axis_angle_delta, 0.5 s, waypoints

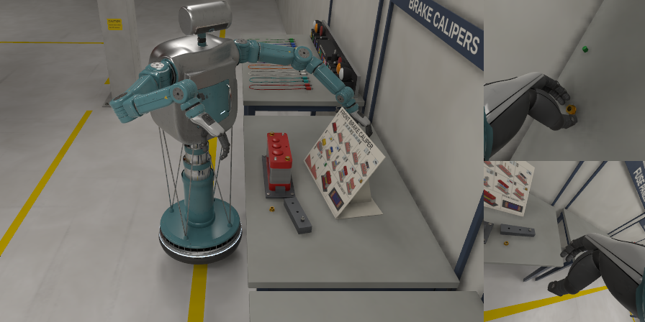R 578 -392 318, 0 0 -100, 98 17 0, 59, tips 15 10 125, 24 84 125, 6 84 125. L 597 545 20, 0 0 -100, -95 -30 0, 34, tips 15 -22 124, 23 -71 125, 6 -71 125. Base. Camera 1530 -1235 1074, -59 61 -53, 71 70 1

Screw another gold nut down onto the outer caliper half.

right position: 0.0 0.0 0.0; gripper: 5.9; thumb: 0.0 0.1 0.0; index: 0.0 0.0 0.0; middle: 0.0 0.0 0.0
left position: 0.0 0.0 -0.4; rotation: -0.04 0.02 1.00 0.5; gripper: 3.4; thumb: 0.0 0.0 0.0; middle: 0.0 0.0 0.0
base: 0.0 0.0 0.0
